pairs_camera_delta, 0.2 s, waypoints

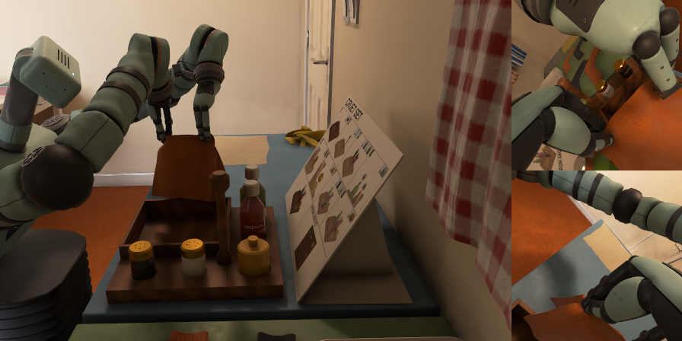R -200 -74 938, 3 93 37, 0 -37 93, 0, tips 11 38 104, 18 37 103, 2 45 107. L -110 -75 937, 2 93 37, 0 -37 93, 0, tips 14 -32 105, 16 -44 106, 4 -42 105. Base. Camera 482, -2 -93 -37

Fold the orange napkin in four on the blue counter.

R: position x=-5 y=+8 z=-16 rotation rx=-0.3 ry=-0.2 rz=+0.2 thumb thumb_x=+4 thumb_y=+18 thumb_z=-8 index index_x=-2 index_y=-7 index_z=-3 middle middle_x=+1 middle_y=-10 middle_z=-6 | L: position x=-4 y=+8 z=-16 rotation rx=-0.2 ry=+0.0 rz=+0.0 thumb thumb_x=+0 thumb_y=-21 thumb_z=-9 index index_x=+0 index_y=+15 index_z=-7 middle middle_x=+0 middle_y=+5 middle_z=-3 | base forward=+0 left=+0 turn_left=+0.0
